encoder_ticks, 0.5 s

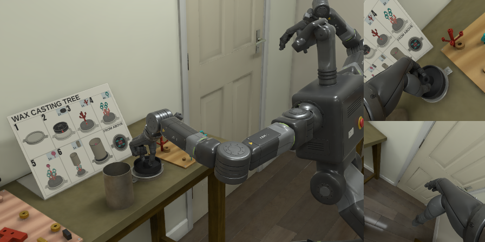R joints 155 80 -90 115 -79 105 -143, 345 -366 281, 0 0 -100, 100 0 0, 96, tips 15 -12 123, 21 106 124, 4 106 125, -13 107 122, -28 104 102. L joints 95 86 -79 97 88 -60 5, 498 483 43, 0 0 -100, -99 12 0, 12, tips 15 -27 124, 15 -64 125, 7 -45 63, -10 -43 56, -22 -42 51. Torso joints 193. Base. Camera -438 1416 787, 58 -70 -41, -78 -62 -4
3808,2953,1021,3359,1154,3246,424,96,15,-12,123,21,106,124,4,106,125,-13,107,122,-28,104,102,3130,3022,1147,3147,3045,1362,2105,12,15,-27,124,15,-64,125,7,-45,63,-10,-43,56,-22,-42,51,193,0,0,2048

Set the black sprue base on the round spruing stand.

3808,2953,1021,3359,1154,3246,424,96,15,-12,123,21,106,124,4,106,125,-13,107,122,-28,104,102,3122,3024,1143,3145,3042,1379,2101,0,16,-44,119,18,-47,120,7,-45,63,-10,-43,56,-22,-42,51,193,0,0,2048
